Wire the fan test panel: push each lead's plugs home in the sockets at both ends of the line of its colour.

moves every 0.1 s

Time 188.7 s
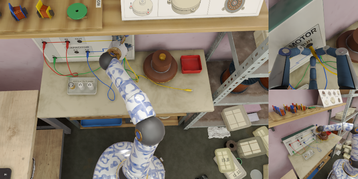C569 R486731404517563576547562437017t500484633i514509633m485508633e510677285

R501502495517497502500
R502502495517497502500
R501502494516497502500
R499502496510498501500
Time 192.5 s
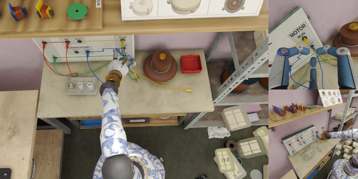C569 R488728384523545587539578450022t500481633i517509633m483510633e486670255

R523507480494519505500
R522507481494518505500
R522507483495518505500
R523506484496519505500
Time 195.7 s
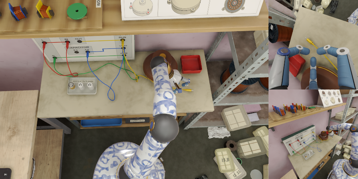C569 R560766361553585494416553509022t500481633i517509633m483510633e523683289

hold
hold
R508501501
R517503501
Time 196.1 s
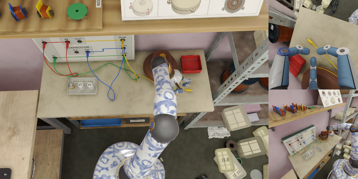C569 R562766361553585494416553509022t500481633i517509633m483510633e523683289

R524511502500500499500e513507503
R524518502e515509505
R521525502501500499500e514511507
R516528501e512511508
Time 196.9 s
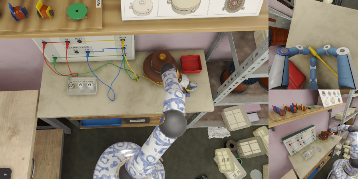C569 R573782362554584495416554509021t500481633i517508632m484509632e532690294

R501506499
hold
Ri500503501
Rm500503501
Ri500504501
Rm500504501
Ri500505501
Rm501505502
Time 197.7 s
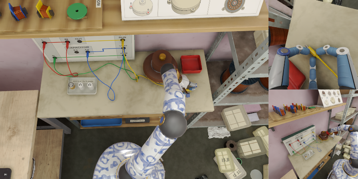C569 R573782362553584495416554509021t500481633i516508632m483508632e532690294

Rt500503500i498502501m502502501
Rt500505500i496499501m504500501
Rt500505500m504499501
Rt500502500i496499501m504499501
Rt500499500i495499500m505499500
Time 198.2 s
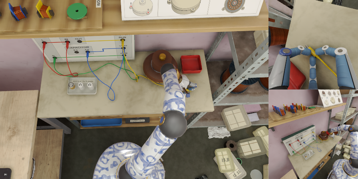C569 R573782361554584495416554509015t500485633i514507633m486507633e532690294

Ri497500500m505499500
Rt500502499i497500498m503500498
Rt500504498i495500497m504500497
hold
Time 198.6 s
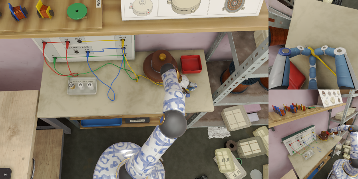C569 R573782361554584495416554509012t500484632i513505632m488505632e532690294

Rt500503499m503500498
R501504500i496499498
hold
hold
R500490499
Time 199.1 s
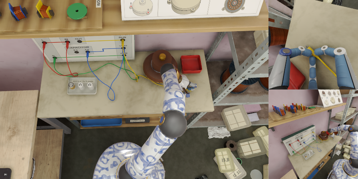C569 R573782361554584495416554509010t500487630i512505632m488505632e532690294

R497475497t500500502i495500498m504500498
R489460493t500501500i495499497
R480454489i494499497m505499497
R471455488t500502498i494498496m506498496
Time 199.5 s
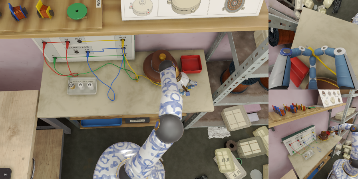C569 R569769359554584495416554509010t500487631i512505632m488505632e526684288

R465458487499500499500i493497496m507498496
R460462488499497499500t500502499i492497495m508498495
R458466490500493499500t500502499m509498494
R456470492501488498500i491497494m509497494
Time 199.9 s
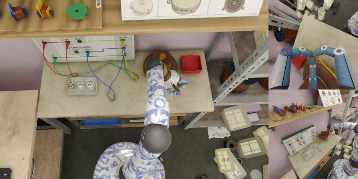C569 R553752355555583498417555505009t500489629i512505632m488505632e514676278

R454472494502484497500t500502499i490497493m510497493
R455475496503481497500i489496493m511496493
R455477497503481497500
R455479499503481498500
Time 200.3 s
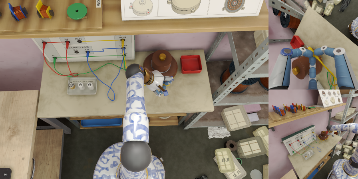C569 R534741354558580516421560487008t500490628i512504632m488504632e497670265

R455481500503481498500t500501501i489497492m511497492
R455483501503481498500e466500471
R455485502503481499500e470502473
R454487504504481499500
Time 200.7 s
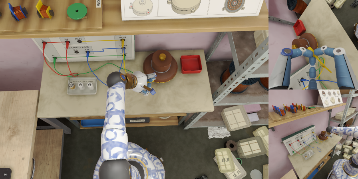C569 R517735355555577533428563471007t500490629i512504632m488504632e483670253

R454489506504480499500
R454490507504480500500
R455492509504480500500e501501486
R455493510505481500500t500500501m512498491e508500491
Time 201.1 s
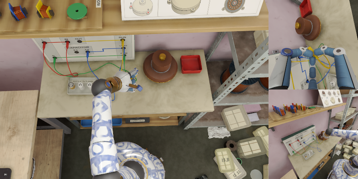C569 R495729359542573554442567454007t500490629i512504632m488504632e479671245

R455496511505481501500e511499496
R454497512504480501500i488497491
R455498513504480501500
R456499515504480502500i488498491
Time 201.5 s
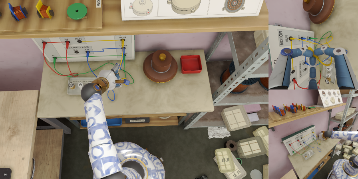C569 R475727364525569568456570444008t500490629i512504632m488505632e483671245

R456500517505480502500
R457501519505480503500
R458503521504481503500t500500501
R458504524504481503500
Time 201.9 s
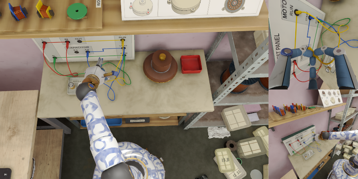C569 R457728372503565576470573439008t500490629i512505632m488505632e487670252

R457505527504482503500
R457506532503486503500
R459506535502490502500
R468506533
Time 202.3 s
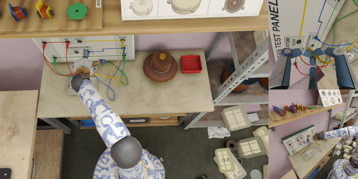C569 R439730385486562577481575436008t500489629i512505632m488505632e493672272

R477505528501498501500i487498491
R486504522t500500501
R493503516
R498501508
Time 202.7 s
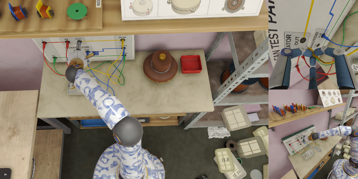C569 R432732394484562577482575436008t500489630i512505632m488505632e493676286

hold
hold
R501499500501500500500
Ri487499491
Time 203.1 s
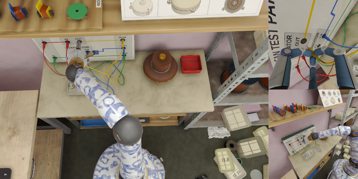C569 R432732395484561577482575437008t500489630i512505632m488505632e493676286

R500500500
hold
hold
hold
hold
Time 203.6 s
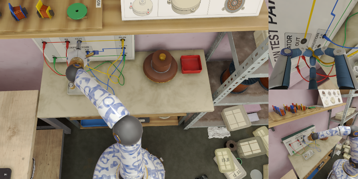C569 R432732395484561578482575437008t500489630i511505632m488505632e493676286

hold
R500499504497499500500
R500499508494498500500
R501499511493498500500
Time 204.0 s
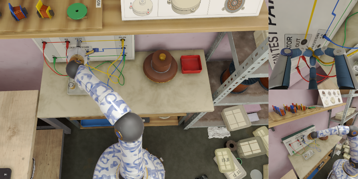C569 R432732397483565574483572433008t500489630i511505632m488505632e494677289

R501498510493498500500
R501499506
hold
R500500500500500500500t500500501
